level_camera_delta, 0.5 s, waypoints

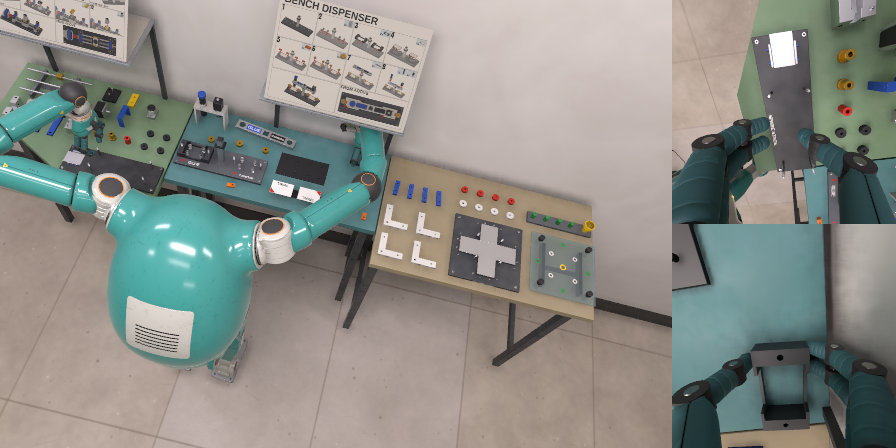R 296 1642 1194, -1 100 0, 30 1 95, 57, tips 0 -40 145, 12 33 147, -12 34 147. L -561 1513 1058, 0 100 0, 39 -1 92, 30, tips 0 24 146, 12 -23 146, -12 -23 146. Base. Camera 2462, 12 87 48, 99 -13 0

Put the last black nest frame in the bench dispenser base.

R489484492500510500482t500525495i500482496m500481496 L500500500500500500499t500500500i500500500m500500500 B500500500
